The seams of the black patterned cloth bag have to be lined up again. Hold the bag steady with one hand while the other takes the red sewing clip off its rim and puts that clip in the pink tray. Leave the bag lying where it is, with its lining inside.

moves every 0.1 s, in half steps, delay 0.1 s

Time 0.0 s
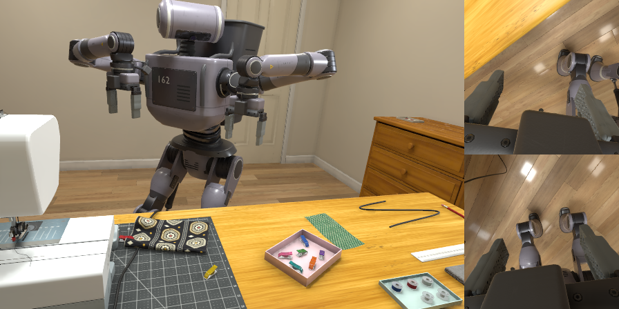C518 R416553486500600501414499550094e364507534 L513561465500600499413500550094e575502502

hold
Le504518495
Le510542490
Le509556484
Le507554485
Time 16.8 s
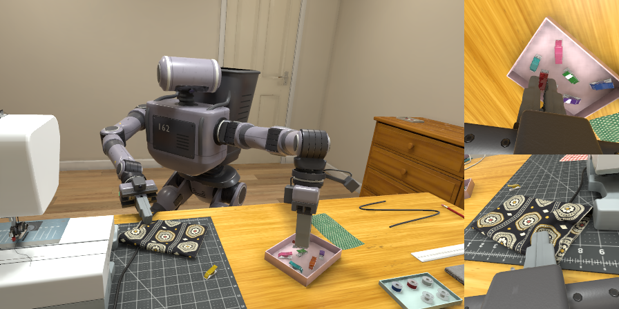C518 R454604414548526416413500450000e392583523 L545596385500598479535520592010e542560466

L503540501506500501500
L500528500503500501505
L500516500503500501500
hold
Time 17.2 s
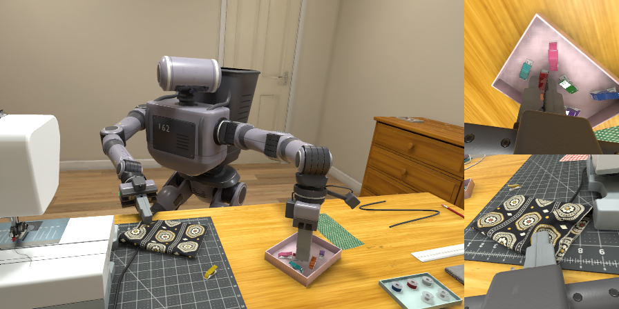C518 R454604414548526416413500450000e392583523 L546605385499599483535516592010e540564465

hold
hold
hold
hold
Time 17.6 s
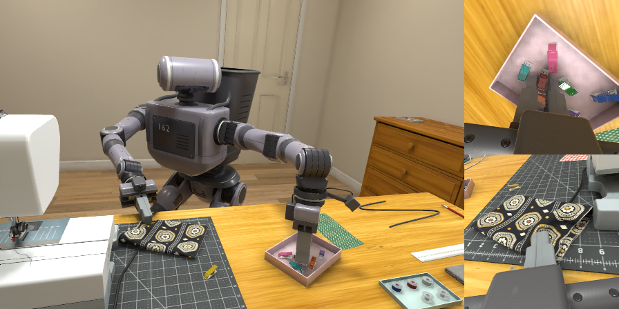C518 R454604414548526416413500450000e392583523 L546605385499599484535515592015e540564465

hold
R496490505 L501472497496500498500
R492466510504500502514 L501442497492500498530
R484436523 L500418500489500498500
R482424537500500500540 L501416502488500496540
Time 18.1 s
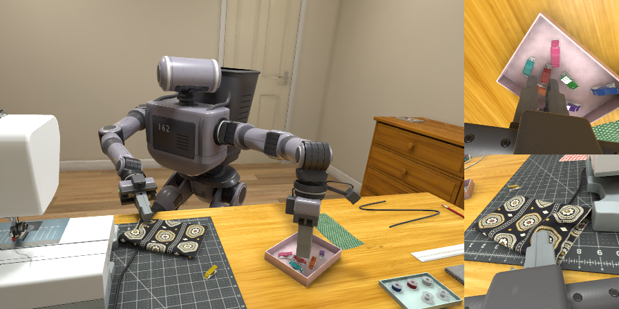C518 R452600415548528416413500451000e387580523 L546597385500598480535519592015e541560466

R474426547500500500540e432472518 L500426500489500498540
R472434551500500500540e434474521 L500446500492500498523
R475446544500500500539e447474518 L500472500
R481462533 L500492500e500492507
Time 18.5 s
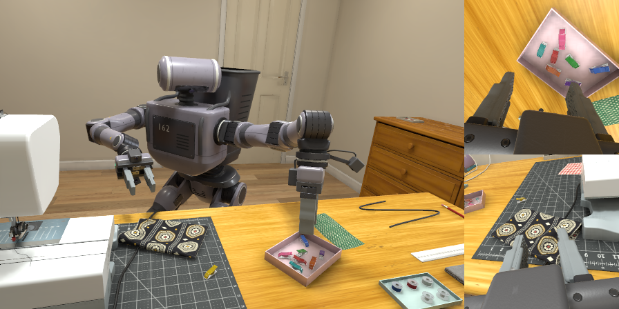C518 R447584425547528416413500451055e374575527 L546583385502596473536524590070e542555467

R491482518
hold
hold
hold
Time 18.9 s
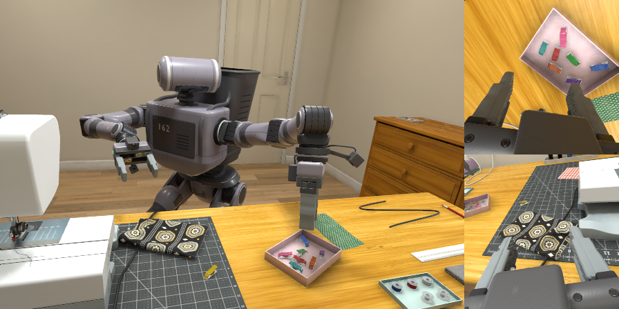C518 R445581429547528416413500451070e371573528 L546582385502596473536524590070e542554468

hold
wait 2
L501500502
hold
hold
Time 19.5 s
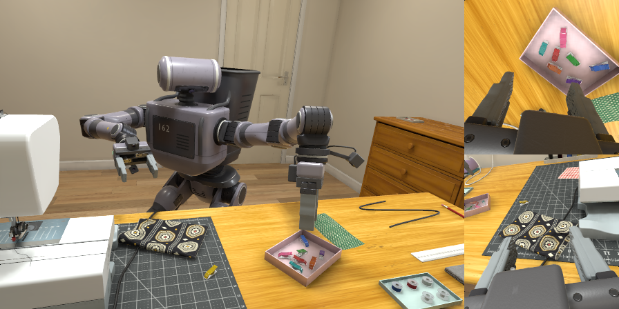C518 R445581429547528416413500451070e371573528 L546583385502596473536524590070e542554468

hold
hold
hold
hold
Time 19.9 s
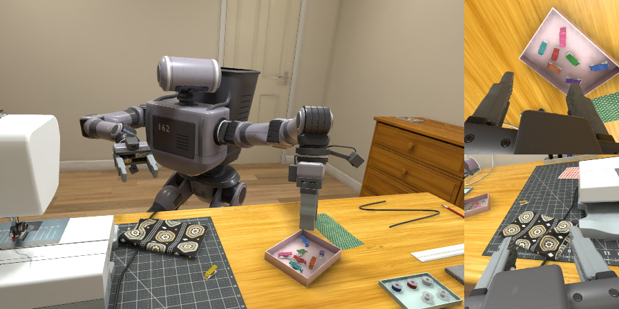C518 R445581429547528416413500451070e371573528 L546583385502596473536524590070e542554468

hold
hold
hold
hold
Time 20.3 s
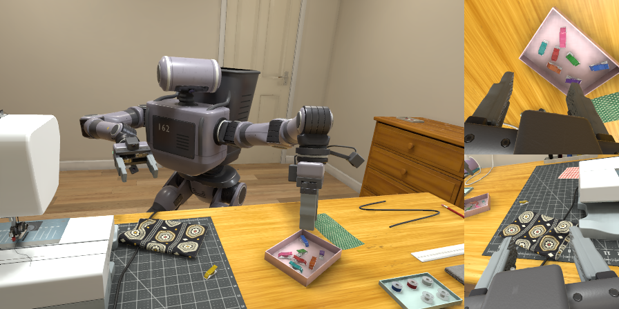C518 R445581429547528416413500451070e371573528 L546583385502596473536524590070e542554468

done
